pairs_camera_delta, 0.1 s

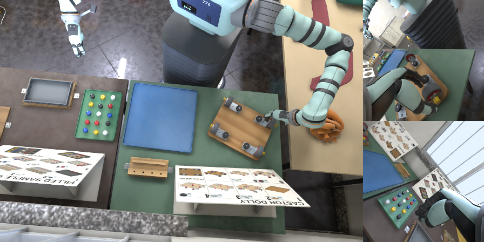R -384 -265 969, -6 48 88, 7 88 -47, 0, tips 9 36 102, 19 38 104, 2 42 106. L 404 3 1074, 8 40 91, 88 40 -25, 51, tips 13 -8 105, 18 -71 105, 3 -71 105. Base. Camera 1065, 6 -32 -94

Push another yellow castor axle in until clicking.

R: position x=+0 y=+0 z=+0 thumb thumb_x=+0 thumb_y=+0 thumb_z=+0 index index_x=+0 index_y=-1 index_z=+0 middle middle_x=+1 middle_y=-1 middle_z=-1 | L: position x=-1 y=+3 z=+8 grip=-1 index index_x=+0 index_y=+0 index_z=+0 middle middle_x=+0 middle_y=+0 middle_z=+0 | base forward=+0 left=+0 turn_left=+0.0
